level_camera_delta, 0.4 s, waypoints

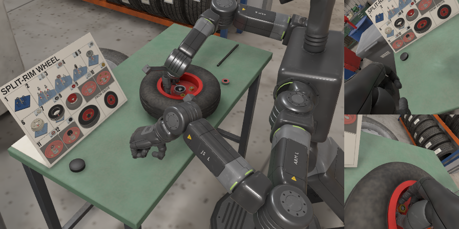R -21 858 1105, -1 100 0, -21 0 98, 7, tips 16 33 124, 15 67 126, 6 44 74, -10 40 66, -21 39 60. L -67 771 698, 0 100 0, 92 0 -39, 9, tips 18 -30 106, 18 -65 108, 6 -43 74, -10 -40 66, -22 -39 59. Base. Camera 940, 0 66 75, 100 0 0

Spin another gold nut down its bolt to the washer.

R516500517500500499501t499498500i500493498m500500500r500500500l501500499 L500500500500500499501t500500500i500501500m500500500r500500499l500500499 B500501500
